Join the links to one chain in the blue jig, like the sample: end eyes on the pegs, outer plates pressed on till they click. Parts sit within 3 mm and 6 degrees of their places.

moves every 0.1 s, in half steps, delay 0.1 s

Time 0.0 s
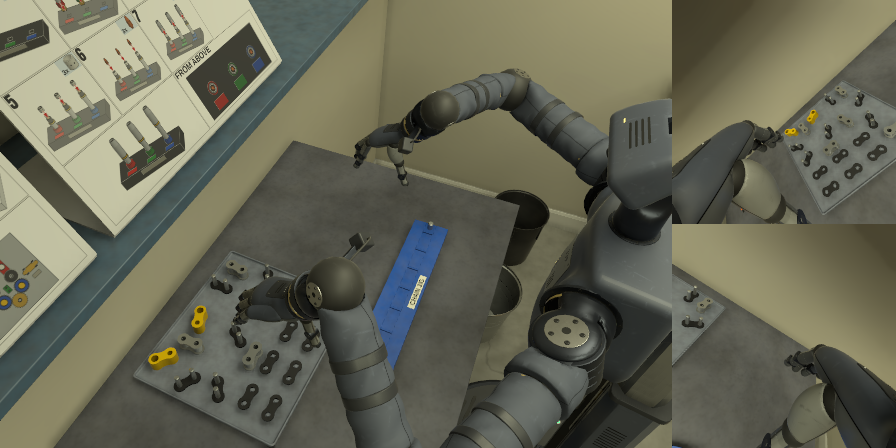C548 R524699476500600500415500553096t515488623i521606624m504606625r487607622l472604602e600674519 L478684368500600500585500448096t515512623i521394624m504394625r487393622l472396602e527686299

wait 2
Li501500500r500511501l500502501
Li502500500m501500500r500542494l502524507
Li502500500m502500500r502563467l506554496
Lr503549448l507560468
Ll504536455
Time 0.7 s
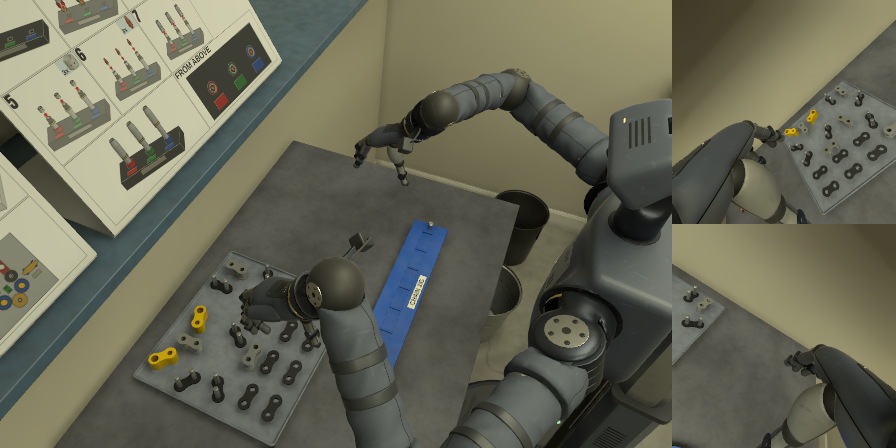C548 R524699476500600500415500553096t515488623i521606624m504606625r487607622l472604602e600674519 L478684368500600500585500448096t515512623i523395624m505394625r489452600l476440604e527686299

Ll501509466
Lr500500496l500499485
Lr500499495l501500495
Ll501499498
Ri501500500r500489501l500498501
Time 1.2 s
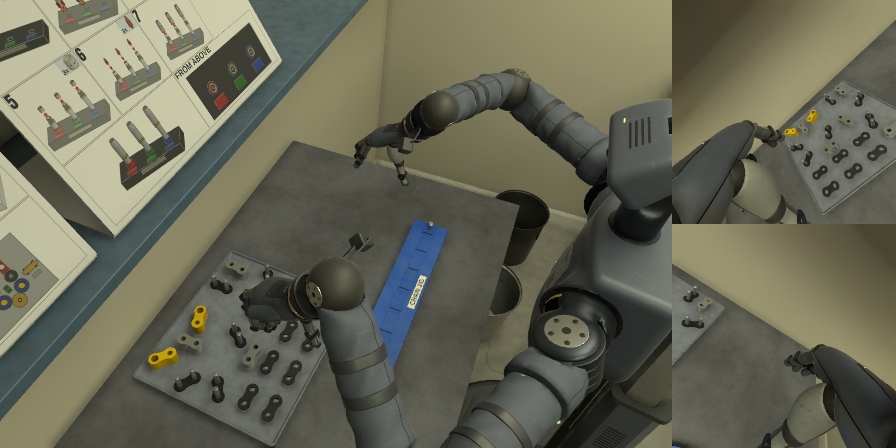C548 R524699476500600500415500553096t515488623i521606624m504606625r487607622l472604602e600674519 L478684368500600500585500448096t515512623i523394624m506394625r490460568l479462561e527686299

Ri502500500m501500500r500458494l502476507
Rm502500500r502437467l506446496
Rm502500500r503452448l507440467
Ri501500500l505464455
Rl501491467
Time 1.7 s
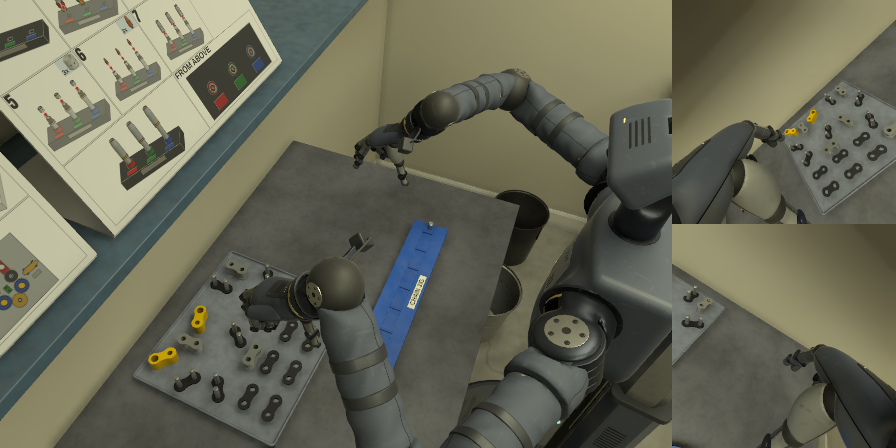C548 R524699476500600500415500553096t515488623i523606624m506606625r490540579l478540584e600674519 L478684368500600500585500448096t515512623i523394624m506394625r490460566l479461560e527686299

Rl500501486
Rt500501500i500499500m500499500r500500495l500501495 Lt500499500i500502500m500501500
R506506490t500509501i500488501m500491500l500501497 L514504503t500491501i500512501m500509500
R515518469t500511501i500485501m500488500 L537512507t500488501i501515501m500512500
R528532447500498500500t500514501i500487500m500488500 L560520511t500486501i501513500m500512500
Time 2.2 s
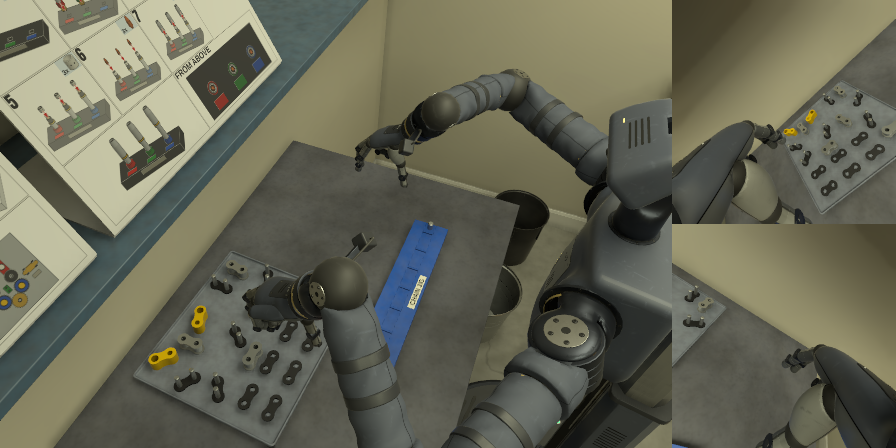C548 R525700475500600500415500553090t515494624i524597625m506600625r490540566l478539560e599674519 L480684368500600500585500448090t515507624i523403625m506400625r490460566l479461560e527685299

R537544427t500512500i500489500m500488500 L579526515t500490500i500512500m500512500
R542552414500498500500t500512500i500488500m500488500e474496481 L577526514t500491500i500512500m500512500
R544554407500496500500t500511500i500495500m500488500e469480473 L559520510t500489500i500505500m500512500
R544552410t500505500i500495500m500495500e464474466 L534512505t500495500i500504500m500505500
R541552415t500503500m500496500e460480461 L512506502t500496500m500504500
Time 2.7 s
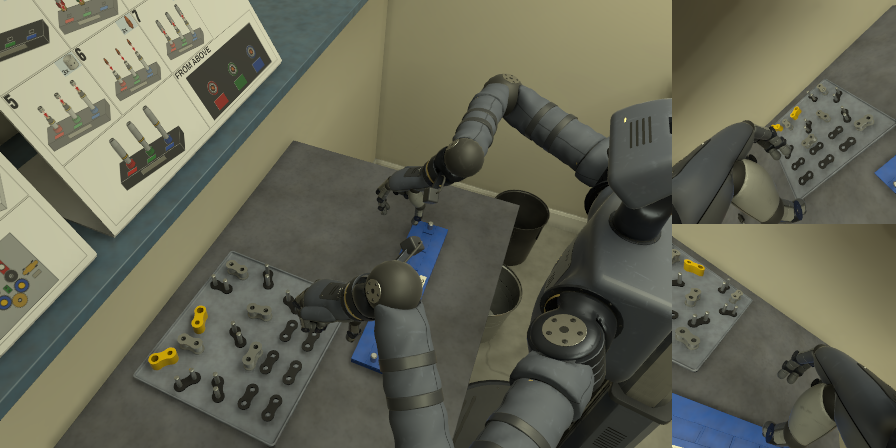C548 R535713453500600500414499551054t515512624i524581625m506581625r490540566l478539560e593674514 L498690372500600500585500448054t515489624i524420625m506419625r490460566l479461560e535683291

R533542431500498500500t500502500e465476461 Lt500501500i500501500m501500500
R524530449t501513498i500493499m500492498r500501498l501500498e472482468 Lt500492499i500504499m500505499r500500499l500500499
R516516472t500504500i500498500m500498500r500501500l501500500e485490482 Lt500497500i500501500m500501500r499500500
Rt500498500i500502500m500501500r500500501e493502492 Lt500491499i500504500m500505499r500500499
Lt500501500i500498500m500499500r500500501
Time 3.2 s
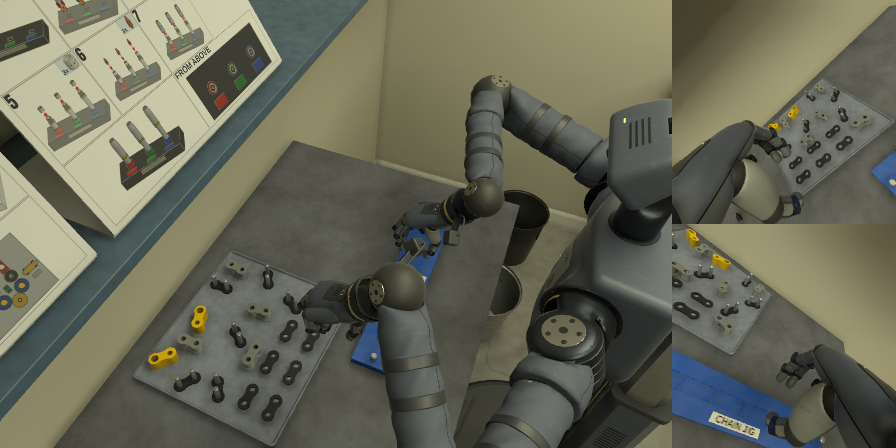C548 R542722439499600500413499550041t516520624i524575625m506576625r490541565l479539559e585670505 L498691372500600500585500448046t515483624i524423625m506422625r490460566l479461559e536683291

Li500498500
R500500500
B500500498
B501500493
B501500485
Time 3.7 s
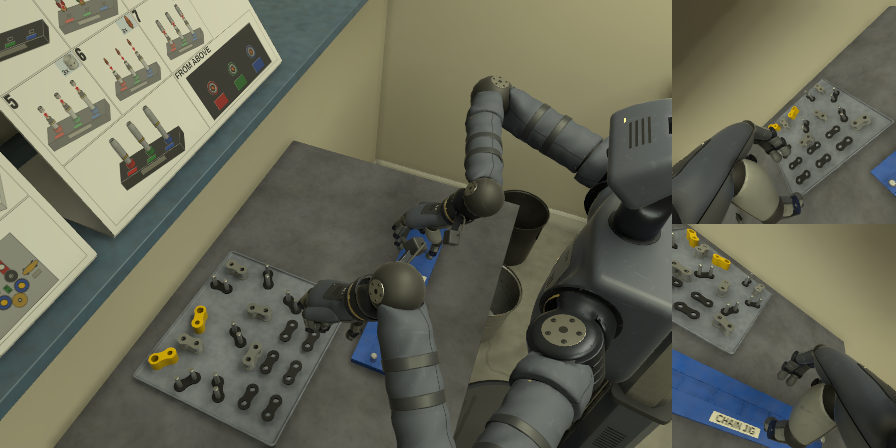C548 R542722439500600500413499550048t515516624i524578625m506578625r490540566l479539560e585670505 L498691372500600500585500447047t515484624i524422625m506422625r490460566l479461559e536682291

B501500477
L501500505 B502500469
L502498504 B503500463
B503500457
R501500503 B504500450
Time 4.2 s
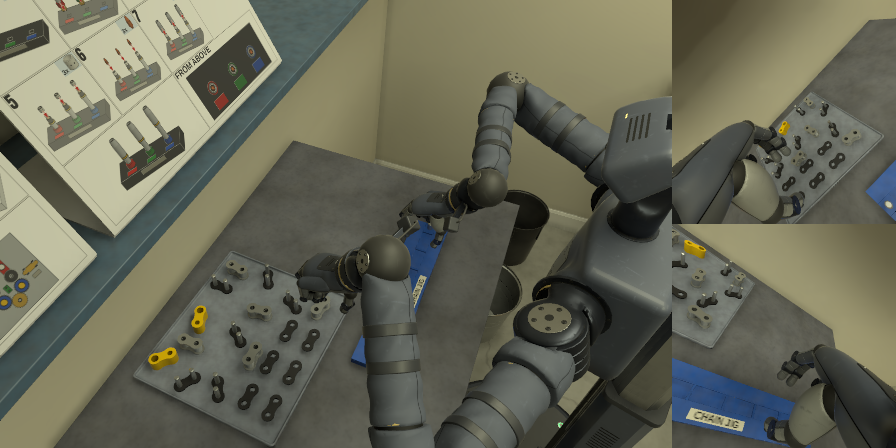C548 R547722449500600500419500559048t515516624i524578625m506578625r490540566l479539560e595670509 L496690388500600500579500439047t515484624i524422625m506422625r490460566l479461559e525683301

B504500444
L501500503 B505500439
B505500434
B505500429
B505500425
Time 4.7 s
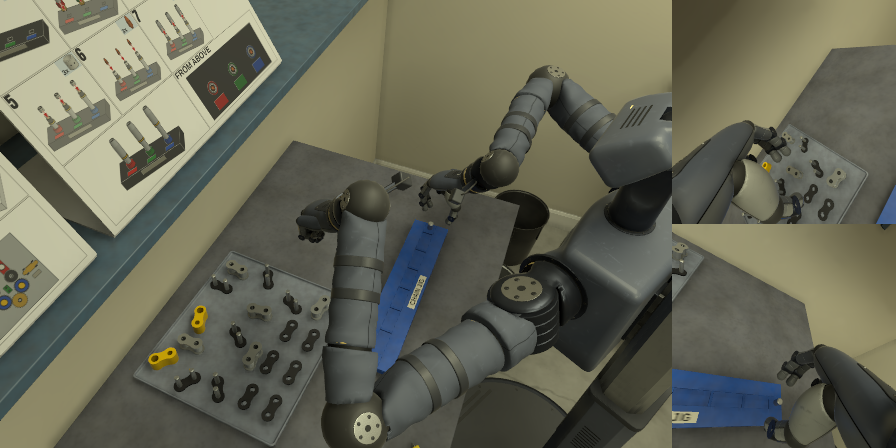C548 R558722467500600500433500574048t515516624i524578625m506578625r490540566l479539560e619670516 L495691416500600500565500424047t515484624i524422625m506422625r490460566l479461559e506683328

B506500423
B506500420
R502500501 B506500417
L502500501 B506500416
B507500415
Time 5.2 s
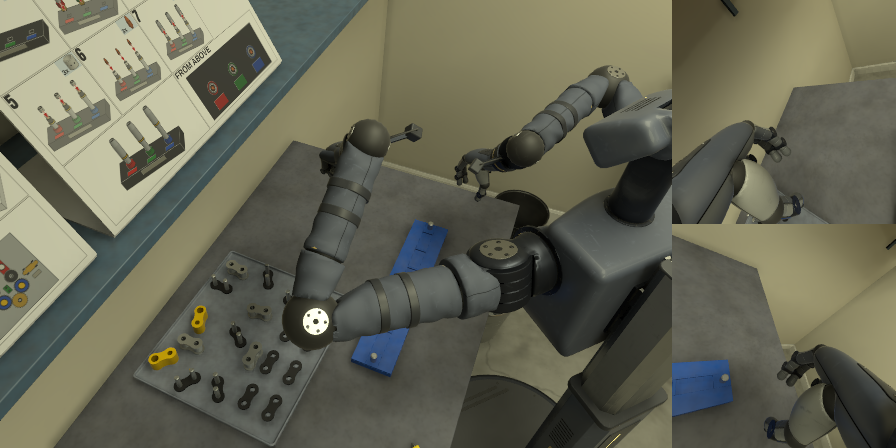C548 R582722489500600500460500592048t515516624i524578625m506578625r490540566l479539560e652670517 L507691461501600500537500407047t515484624i524422625m506422625r490460566l479461559e490683369

B507500415
B506500416
B506500417
L501498498 B506500419
B506500422
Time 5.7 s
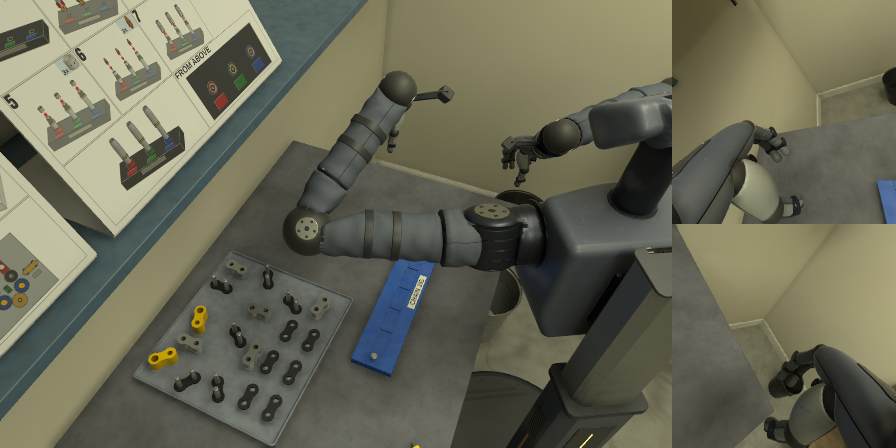C548 R612722502500600500490500600048t515516624i524578625m506578625r490540566l479539560e687670506 L531691498500600500507500400047t515484624i524422625m506422625r490460566l479461559e486683417

B506500426
B506500430
B505500434
B504500439
B504500445
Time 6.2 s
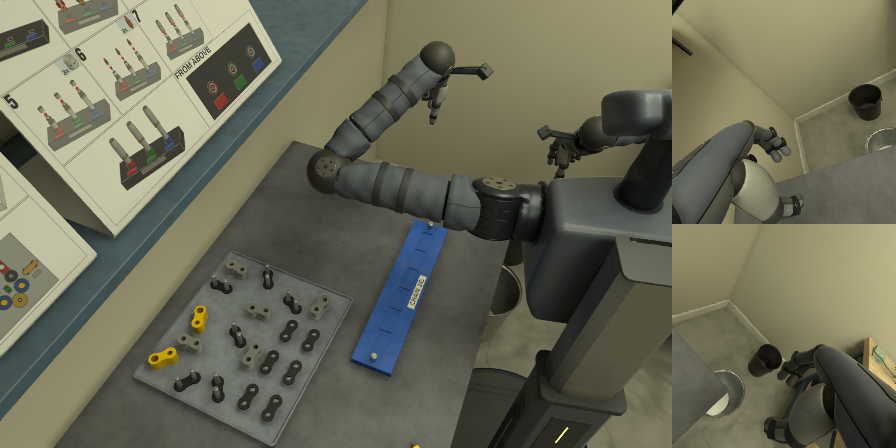C548 R639722505500600500517500599048t515516624i524578625m506578625r490540566l479539560e713670489 L560691523500600500480500402047t515484624i524422625m506422625r490460566l479461559e496683457

B504500451
L498500499 B504500458
R497500501 B503500465
B502500472
L497500498 B502500479
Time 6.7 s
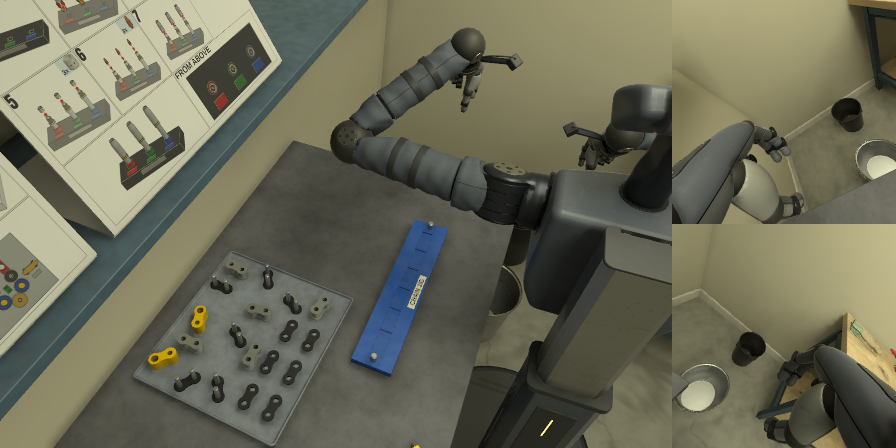C548 R655722503500600500533500595048t515516624i524578625m506578625r490540566l479539560e727670475 L581691534500600500465500406047t515484624i524422625m506422625r490460566l479461559e507683481

B501500487
B500500494
L498500499 B496500499
B489500500
B478500501
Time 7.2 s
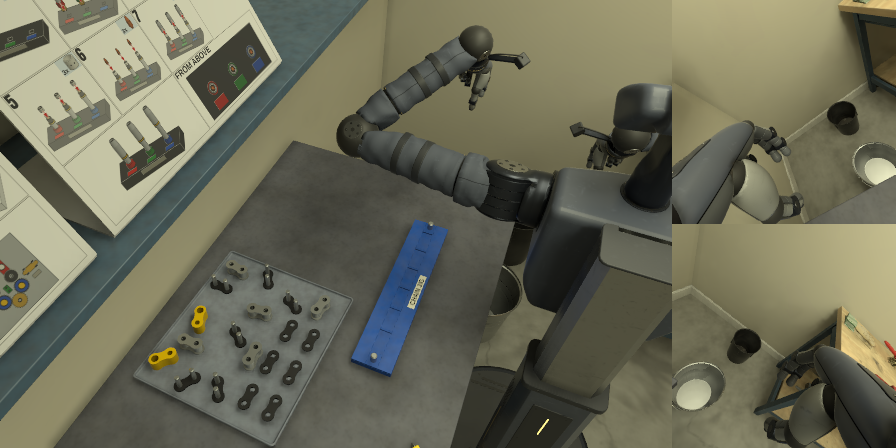C548 R658722502500600500536500593048t515516624i524578625m506578625r490540566l479539560e730670470 L585691535500600499461500408047t515484624i524422625m506422625r490460566l479461559e510683486

R497496494500500500500 L498496492502500501500 B468500501
B458500502
L497496494 B451500502
R499500497 B444500501
B439500500
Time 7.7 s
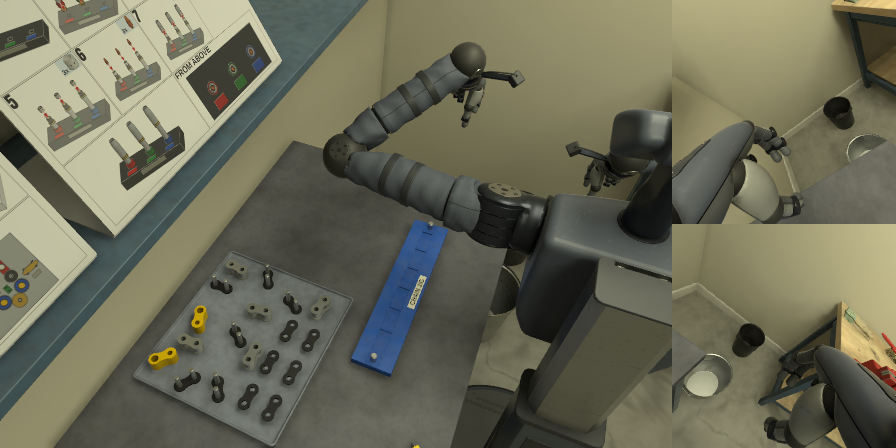C548 R650722482500600500536500593048t515516624i524578625m506578625r490540566l479539560e722670453 L577691515500600500461500408047t515484624i524422625m506422625r490460566l479461559e503683469

B434500500
B432500500
B431500499
B432500499
B435500499
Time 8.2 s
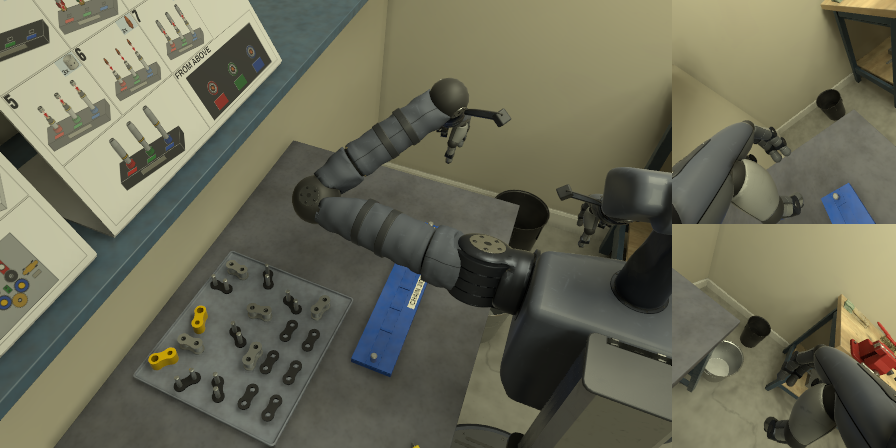C548 R637722452500600500536500593048t515516624i524578625m506578625r490540566l479539560e709670420 L564690485500600500461500408047t515484624i524422625m506422625r490460566l479461559e490683437

B439500499
B444500498
B450500498
B458500499
B468500500
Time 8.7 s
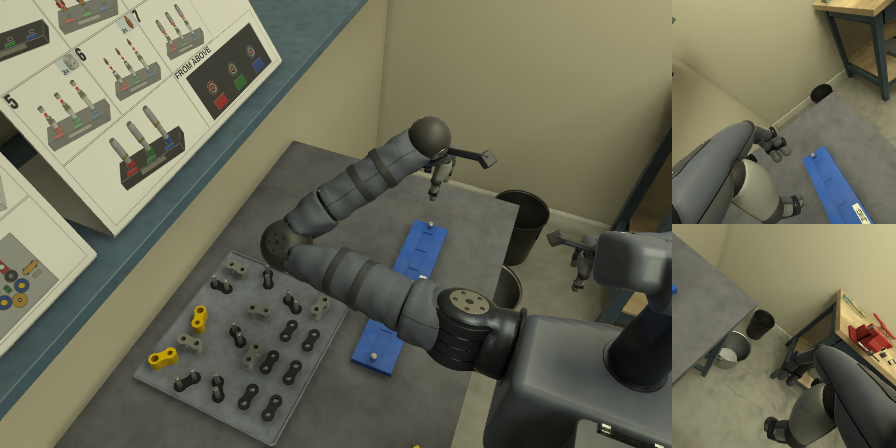C548 R624722420500600500537500593048t515516624i524578625m506578625r490540566l479539560e696670390 L551690454500600500460500408047t515484624i524422625m506422625r490460566l479461559e477683408

B478500500
B487500500
B496500501
B500500506
B501500515
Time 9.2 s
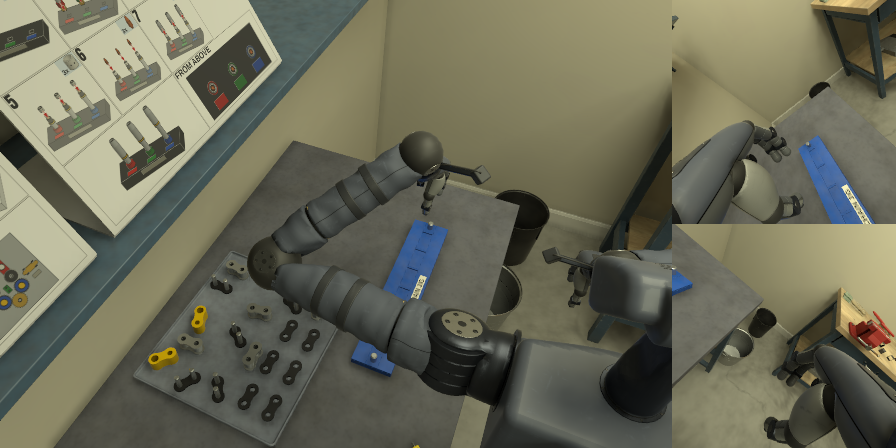C548 R620722413500600500536500593048t515516624i524578625m506578625r490540566l479539560e692670380 L547690446500600500461500408047t515484624i524422625m506422625r490460566l479461559e473683398

B500500526
R497498498 B500500536
B500500544
L497500498 B500500552
R499500502 B500500559
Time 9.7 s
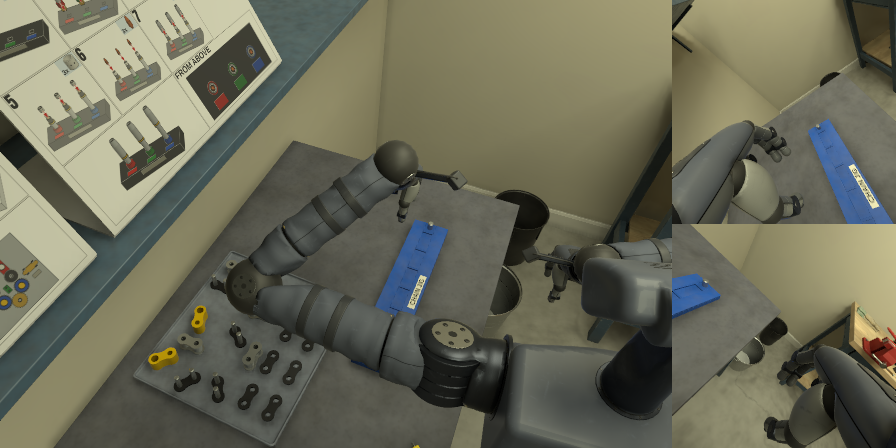C548 R608722416500600500524500597048t515516624i524578625m506578625r490540566l479539560e684670391 L531690440500600500473500404047t515484624i524422625m506422625r490460566l479461559e465683385

R498500499 B500500566
B500500571
B500500575
B500500578
R500500500 B500500581
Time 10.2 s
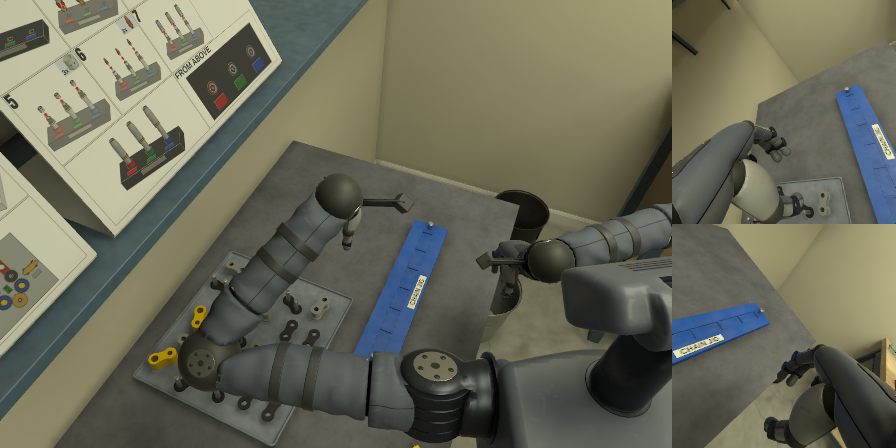C548 R582722418500600500498500600048t515516624i524578625m506578625r490540566l479539560e663670413 L501691421500600500498500400047t515484624i524422625m506422625r490460566l479461559e452682351

B500500582
B500500582
B500500580
B500500578
B499500574
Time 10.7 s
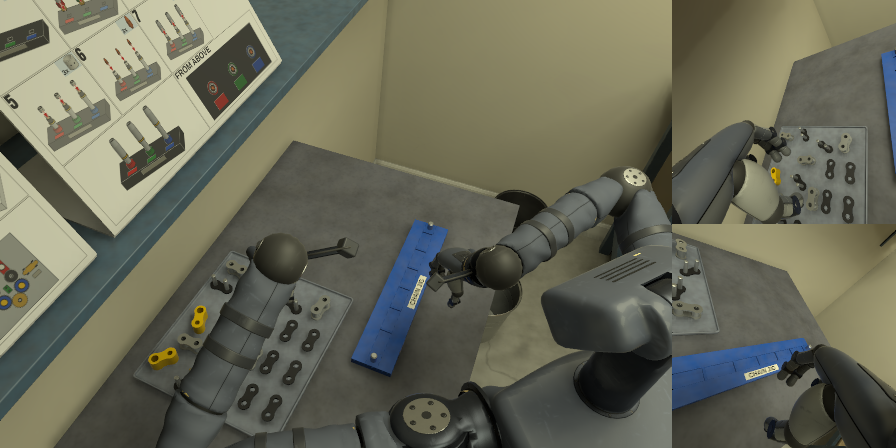C548 R552722411500600500468500595048t515516624i524578625m506578625r490540566l479539560e631670431 L474691390500600500529500404047t515484624i524422625m506422625r490460566l479461559e448682309

B499500570
B500500564
B500500557
B500500549
B500500542
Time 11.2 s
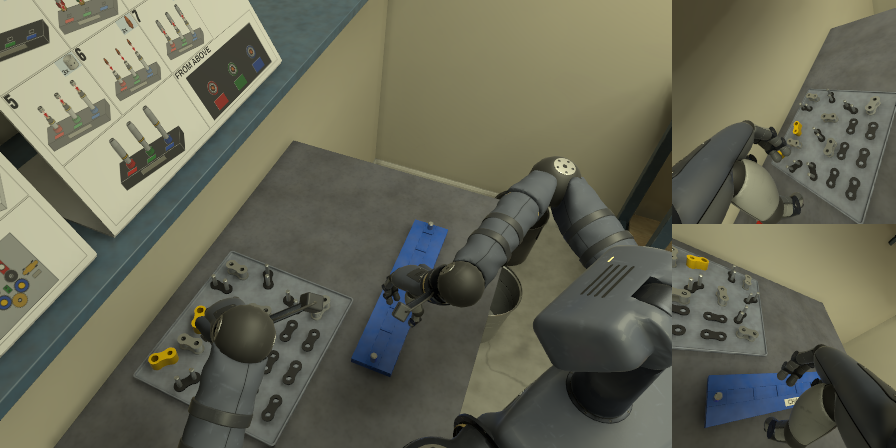C548 R530722399500600500446500584048t515516624i524578625m506578625r490540566l479539560e601670438 L461691360500600500551500414047t515484624i524422625m506422625r490460566l479461559e455682273

B500500533
R502500501 B500500524
R503500502 L501500503 B500500515
L501500505
hold
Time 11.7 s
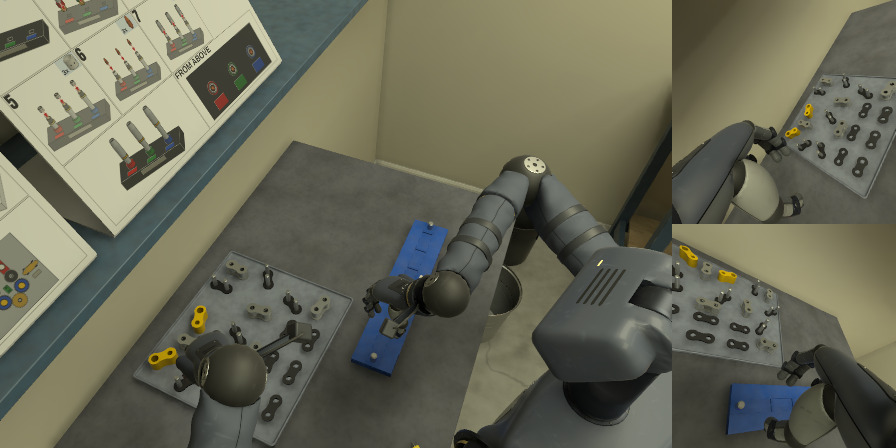C548 R523722393500600500438500579048t515516624i524578625m506578625r490540566l479539560e588670438 L457691347500600500559500419047t515484624i524422625m506422625r490460566l479461559e461682258

hold
hold
hold
R483500513 L487516511500508500500
R463500529 L471534527500520500500
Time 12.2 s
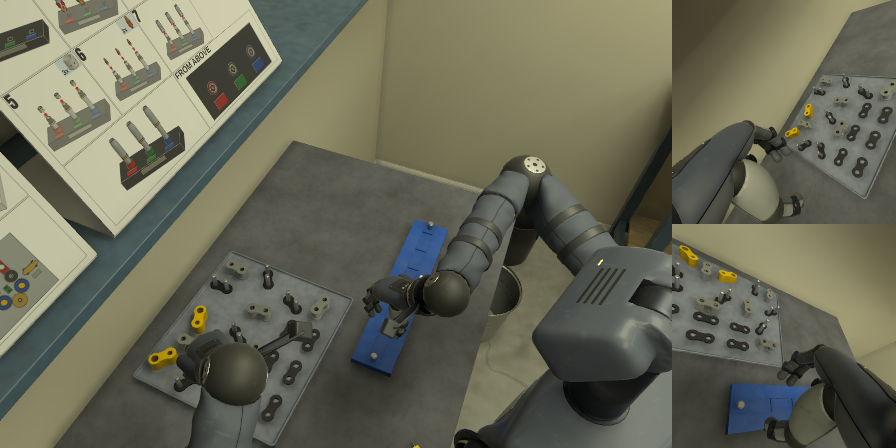C548 R523722394500600500438500579048t515516624i524578625m506578625r490540566l479539560e588670438 L457691348500600500558500419047t515484624i524422625m506422625r490460566l479461559e461683259

R437500545 L453552542500536500500
R421500558 L440566553500552500500
R411502567e483506493 L430576559500562500500
R407504569e476506489 L429578561502566501500
R408516567e468514484 L434574559503562499500
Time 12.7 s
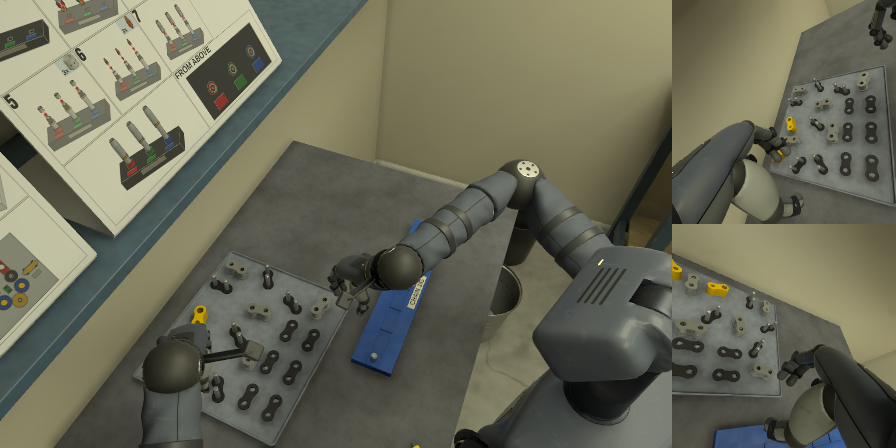C548 R504722408501600500439500579048t515516624i524578625m506578625r490540566l479539560e585672437 L442707361500600499519499402047t515484624i524422625m506422625r490460566l479461559e459687263

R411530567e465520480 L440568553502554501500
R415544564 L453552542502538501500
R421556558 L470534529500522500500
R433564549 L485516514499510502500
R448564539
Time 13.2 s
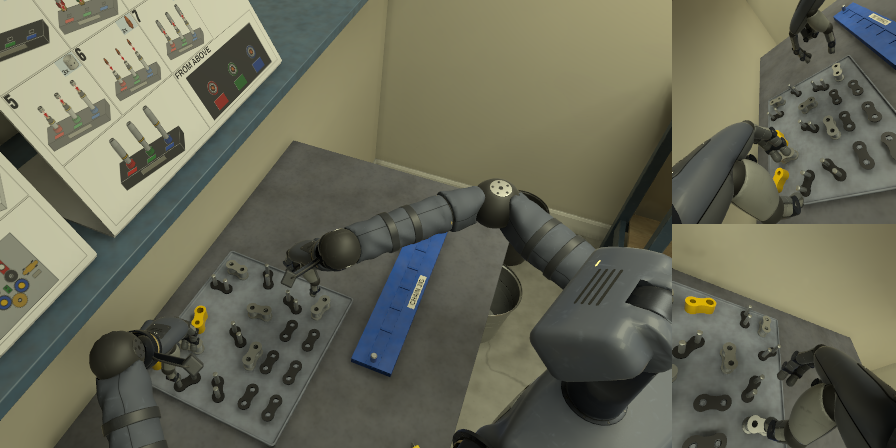C548 R481733425501600499438501579048t515516624i524578625m506578625r490540566l479539560e574679431 L429722372501600500482500402047t515484624i524422625m506422625r490460566l479461559e454698281

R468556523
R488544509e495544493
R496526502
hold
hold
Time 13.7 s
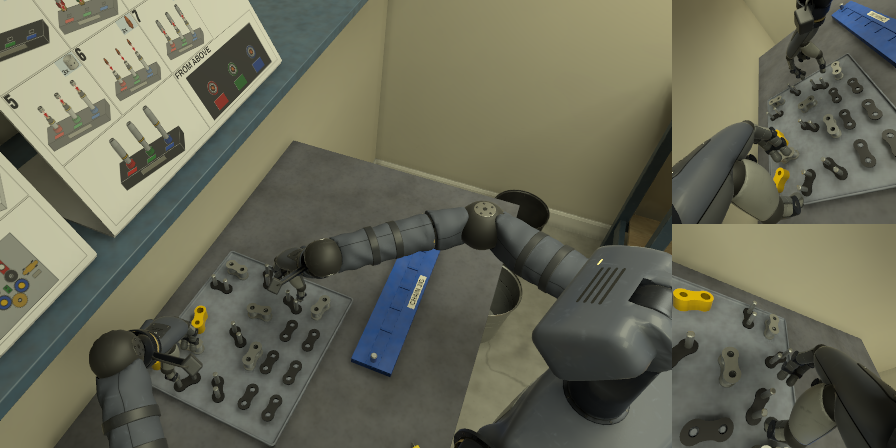C548 R475745429500600500439500579048t515516624i524578625m506578625r490540566l479539560e569689427 L429722372500600499482499402047t515484624i524422625m506422625r490460566l479461559e454698282

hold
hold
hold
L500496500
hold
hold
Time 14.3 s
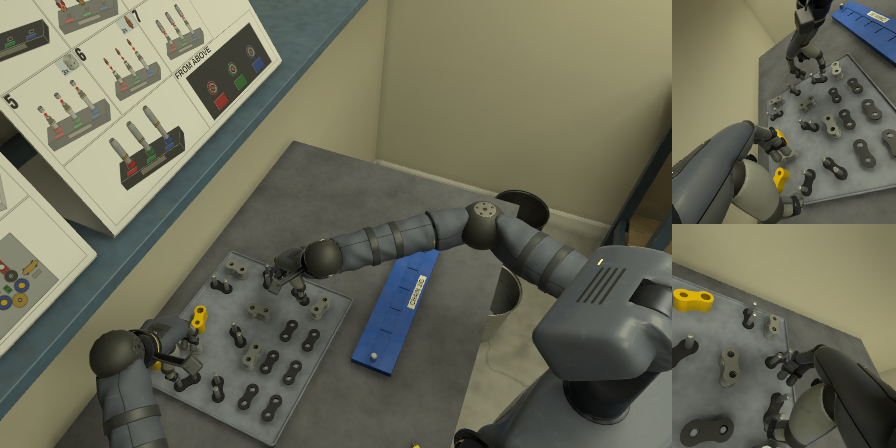C548 R475745429500600500438500579048t515516624i524578625m506578625r490540566l479539560e569689427 L429722372500600499482499402047t515484624i524422625m506422625r490460566l479461559e454698282

hold
R509490512
R518484524
R521496528
R519512523
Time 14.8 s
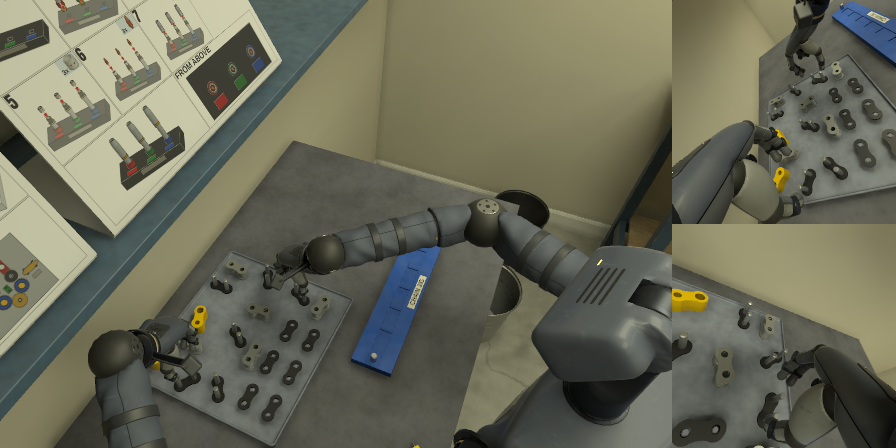C548 R476743432500600500439500579048t515516624i524578625m506578625r490540566l479539560e571689429 L429722372500600500482500402047t515484624i524422625m506422625r490460566l479461559e454698282

R511514513
R502506504500502500500
hold
L501500498
R502500501
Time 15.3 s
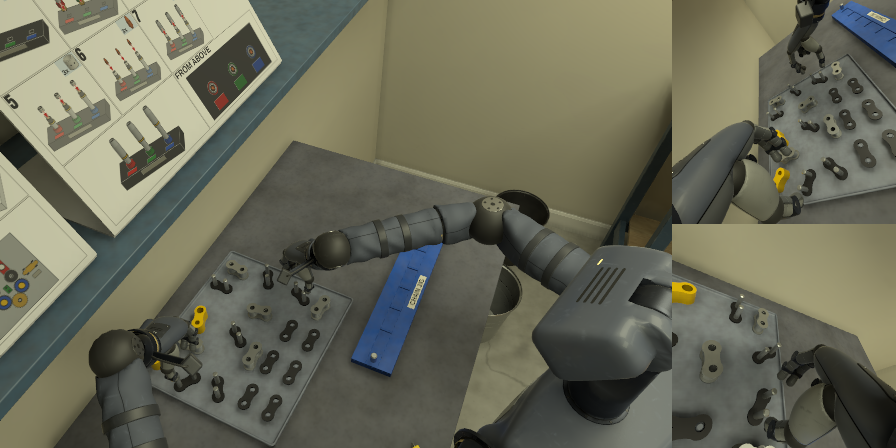C548 R479745435500600500439500579048t515516624i524578625m506578625r490540566l479539560e574690431 L429722372500600499482500402047t515484624i524422625m506422625r490460566l479461559e454698282

R503510499
R502522497
R500528496
R501528498
R500522500
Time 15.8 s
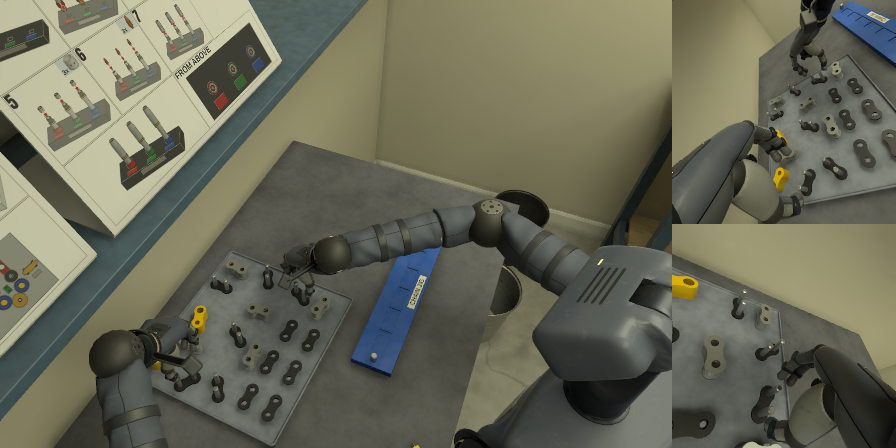C548 R479749434500600500439500579048t515516624i524578625m506578625r490540566l479539560e574692430 L429722372500600499482500402047t515484624i524422625m506422625r490460566l479461559e454698281

R502514501
hold
R500502500
hold
hold
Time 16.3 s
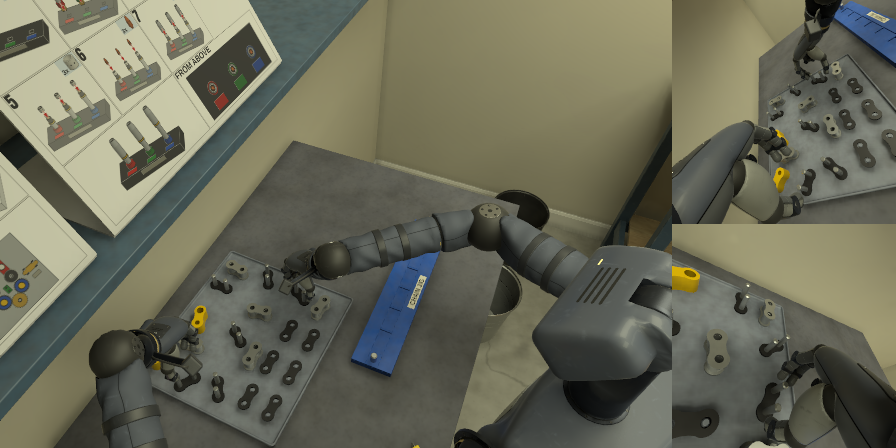C548 R479752434500600500439500579048t515516624i524578625m506578625r490540566l479539560e574694430 L429722372500600499482499402047t515484624i524422625m506422625r490460566l479461559e454698281

Rt500504500i500496500m500496500
Rt500505500i500495500
Ri500495500m500496500
Rt500504500i500495500m500496500
Rt500503500i500496500m500496500
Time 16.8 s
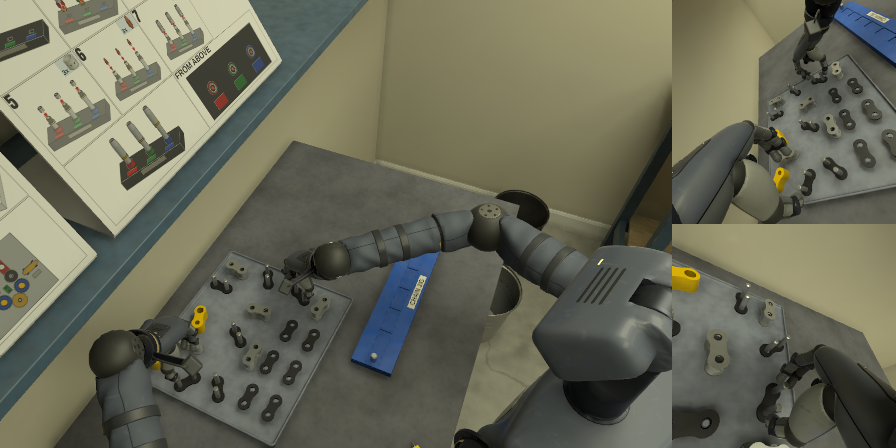C548 R479752434500600500439500579038t515520624i524573625m506574625r490540566l479539560e574694430 L429722372500600499482500402047t515484624i524422625m506422625r490460566l479461559e454698281

Rt500503500i500495500m500496500
Rt500501500i500499500m501500500
Rt500505499i500498499m500499499r500500498l500500498
R503496499t500506499r500500497 L499502502502502501500
R503476499t500506499i499497499m500497499r500500497l500500497 L496512507502512501500
R501450503t500503500i499498500m500497500r500500497e501470505 L490524513500526500500
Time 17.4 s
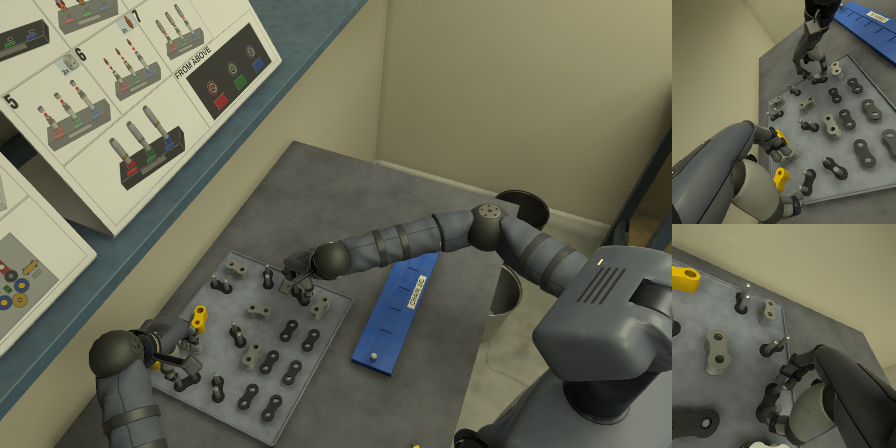C548 R479752434500600500439500579034t515522624i524570625m506572625r490540565l479539558e574694430 L429722372500600500481500402047t515484624i524422625m506422625r490460566l479461559e454698281

R508422509500506500500r500500497l500500498e504450509 L487534518498542499500
R520404518500514500500t500504500r500501498l500501498 L483540522500554500500
R532402528500522500500t501505499 L482544524500562500500
R542414535498524499500t501506499i500498500r499501499l500501499 L484544523500564500500
R537436533498518499500r499501498l500500499 L485548522499562502500
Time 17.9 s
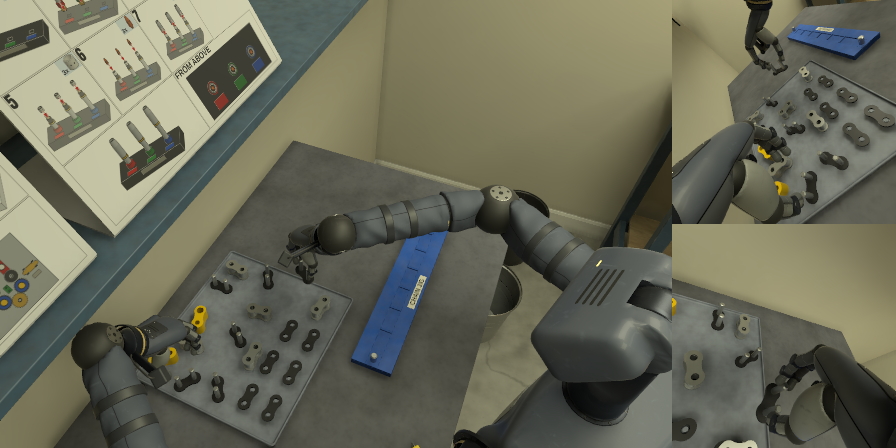C548 R483732438500600500447499585034t515522625i524570625m506571625r490541561l479540555e577683433 L425731377500600500444500417047t515484624i524422625m506422625r490460566l479461559e453703298

R526458524500512500500i500497499 L488550516499554502500
R514480512t500505499l500500499 L492546509499534502500
R503492502m500497499 L495538504500514500500
Rt500506499i499497500m500496499 L498522499
L500508500
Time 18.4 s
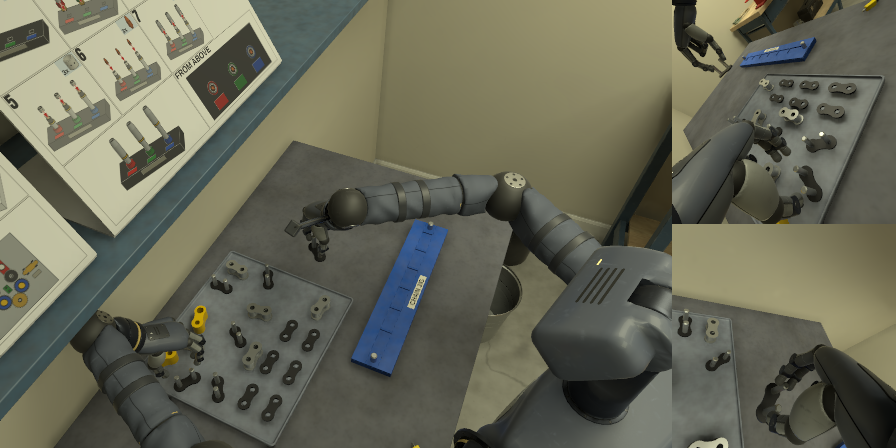C548 R489722443500600500456500590033t515523624i524570625m506571625r490542559l478541554e580678435 L423744381501600500416501445047t515484624i524422625m506422625r490460566l479461559e455703316

L500500500501500503500
R502500501
hold
L501502498
L499512497
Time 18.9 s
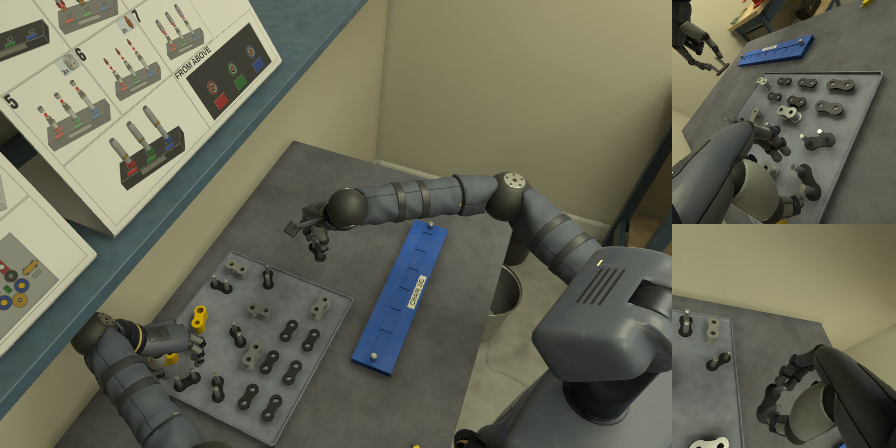C548 R489722443500600500456500590033t515523624i524569625m506571625r490542559l478541554e580678435 L423745381500600500416500446047t515484624i524422625m506422625r490460566l479461559e455703316

L499522497
L500528500
L500526500
L500522500498498499500
L500514500
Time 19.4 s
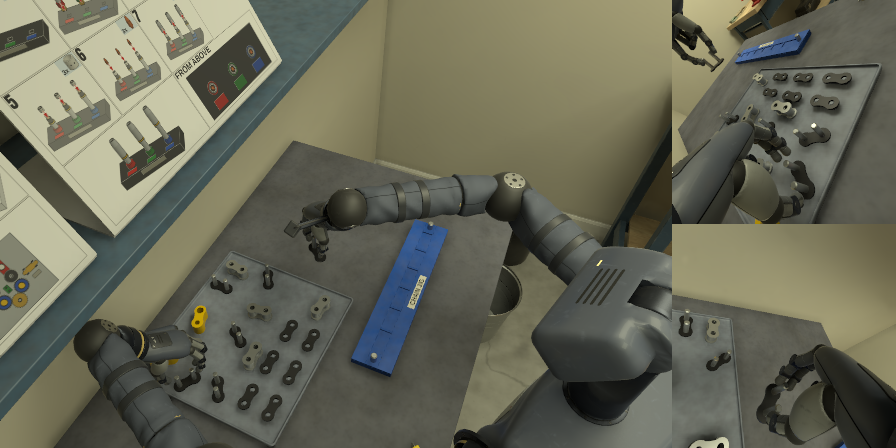C548 R489722443500600500456500590033t515523624i524569625m506571625r490542559l478541554e580678435 L422750380500600500416500446047t515484624i524422625m506422625r490460566l479461559e455705316

L500506500500500500500
hold
hold
hold
Lt500495500i500505500m500504500
hold
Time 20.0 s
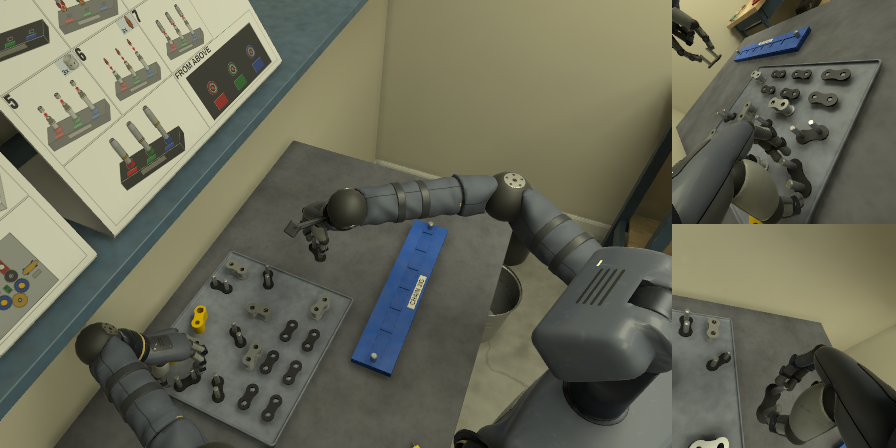C548 R489722443500600500456500590033t515523624i524569625m506571625r490542559l478541554e580678435 L422752380500600500416500445047t515484624i524422625m506422625r490460566l479461559e456706317

Li500505500m500504500
Lt500496500i500504500m500504500
Li500504500m500504500
Lt500497500i500504500m500504500
Lt500499500i500501500m500501500r500500499
Lt500495499i499501499m500501499r500500497l500500498
R513500505500504500500 L500488500
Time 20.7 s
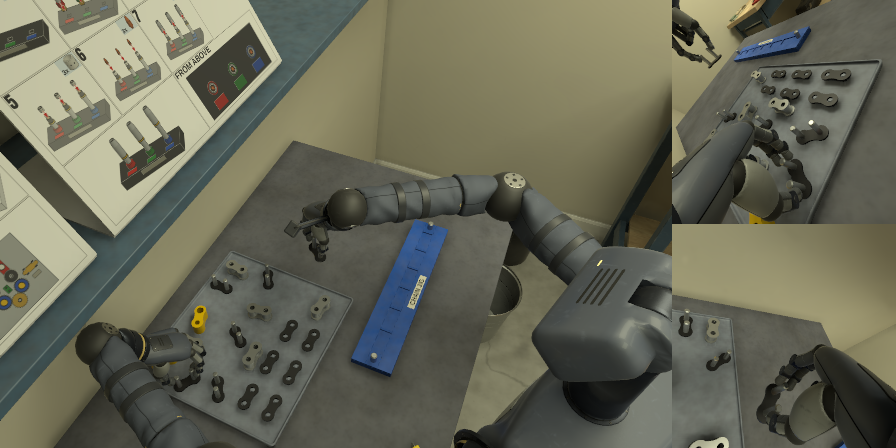C548 R489722443500600500456500590033t515523624i524569625m506571625r490542559l478541554e580678435 L422752380500600500416500445035t515478624i524429625m506428625r490460566l479461559e456706317

R535500515499508502500e528494516 L500464500t500494499i499503500m500503500r500500497l500500497e494478494
R562498529498516503500e551494527 L512434502i500504500m500503500r500500497e493476484
R589498542495526504500e570500535 L533410507500496500500r500500497l501499498e489478475
R606500549495536504500e583504536 L558406515500492500500r500499497l501499498e492490466
R613500553496540507500e588506532 L580416521500488500500l500499498e494498462
